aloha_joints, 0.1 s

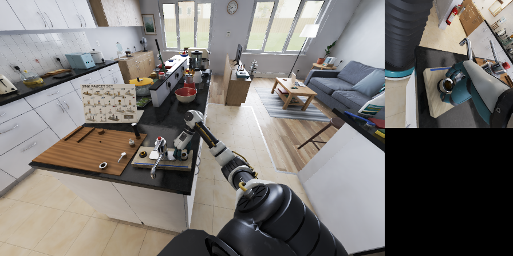R joints 25 37 92 78 -111 -73, 433 -338 57, 0 0 -100, -3 100 0, 46, tips 15 16 124, 24 78 126, 6 77 125, -10 40 66, -22 39 60. Torso joints 419. Base. Head -42 38. Camera 58 -63 624, 58 -52 -63, -67 -74 0
[0.439, 0.645, 1.610, 1.353, -1.941, -1.280, 0.48, 0.015, 0.016, 0.124, 0.024, 0.078, 0.126, 0.006, 0.077, 0.125, -0.010, 0.040, 0.066, -0.022, 0.039, 0.060, 0.419, 0.000, 0.000, 0.000, -0.733, 0.671]

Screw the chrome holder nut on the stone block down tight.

[0.440, 0.644, 1.610, 1.352, -1.942, -1.279, 0.42, 0.015, 0.021, 0.124, 0.024, 0.073, 0.126, 0.006, 0.072, 0.125, -0.010, 0.040, 0.066, -0.021, 0.039, 0.060, 0.419, 0.000, 0.000, 0.000, -0.733, 0.671]
